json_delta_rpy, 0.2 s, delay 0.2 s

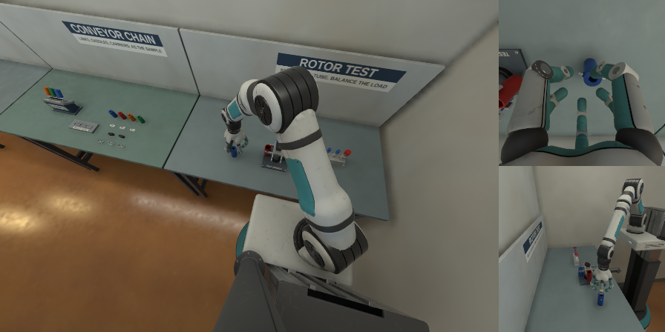R 461 390 937, 0 0 -100, 80 60 0, 52, tips 0 -35 147, 32 -10 147, 20 28 146, -20 27 147, -32 -11 146. Base. Camera 1 204 1723, 41 10 -90, 24 -97 0

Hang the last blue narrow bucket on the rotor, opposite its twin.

{"arm": {"position": {"x": -1.2, "y": 5.4, "z": -2.1}, "rotation": {"roll": -0.4, "pitch": 0.0, "yaw": -2.9}}}
